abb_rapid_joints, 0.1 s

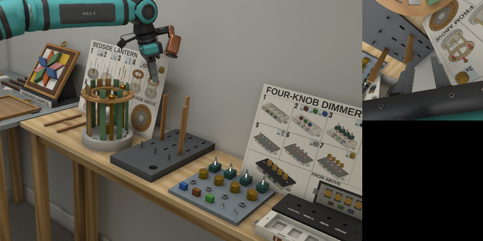R joints 25 12 77 -5 78 21, 750 -340 246, 16 -17 -97, 72 70 -1, 32. Camera -410 -1042 619, 83 42 -36, 47 -88 7
MoveAbsJ [24.8,12.1,76.9,-5.3,78.3,21.5], vmax, fine, tool0;
g_MoveTo 31.9;

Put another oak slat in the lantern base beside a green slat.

MoveAbsJ [28.1,14.7,73.7,-1.8,78.5,6.8], vmax, fine, tool0;
